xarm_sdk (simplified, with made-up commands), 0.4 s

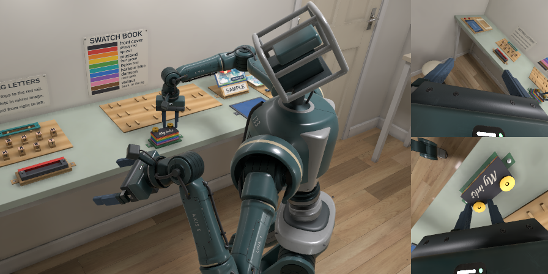R 522 -237 62, -1 -1 -100, 91 41 -1, 36. L 367 429 314, 88 0 -48, 9 -98 17, 110. Base. Camera -64 1063 934, 26 -80 -54, -93 -36 7
right.set_servo_cartesian([522.2, -236.7, 61.8, -179.2, 0.4, 114.2])
right.set_gripper_position(275)
left.set_servo_cartesian([367.0, 429.3, 314.2, 160.0, -59.6, 22.7])
left.set_gripper_position(850)
base.move(0.0, 0.0, 0.0)

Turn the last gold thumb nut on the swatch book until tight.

right.set_servo_cartesian([522.1, -236.5, 62.3, -179.3, -0.4, 162.0])
left.set_servo_cartesian([366.9, 429.2, 314.5, 160.0, -59.6, 22.7])
base.move(0.1, 0.0, 0.0)
